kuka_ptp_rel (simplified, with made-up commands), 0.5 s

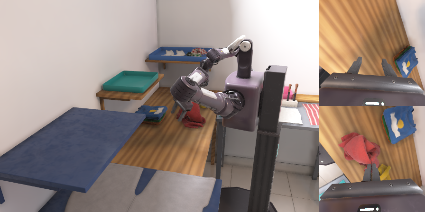R joints 147 59 -116 136 -78 19 -95, 402 -200 986, 33 6 -94, 93 -18 32, 2. L joints 135 51 -101 144 -84 11 66, 378 166 968, 42 1 -91, 81 -45 37, 60. Torso joints 598. Base. Camera -199 1459 1624, 43 -81 -39, -89 -46 -3

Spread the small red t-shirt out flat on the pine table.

R: PTP_REL {A1 0.92, A2 -0.33, A3 -1.52, A4 0.24, A5 1.03, A6 -0.20, A7 0.31}
R: GRIP(0.0)
L: PTP_REL {A1 -0.59, A2 -0.09, A3 0.04, A4 0.10, A5 0.00, A6 -0.57, A7 0.20}
SET_torso({t1 10.6})
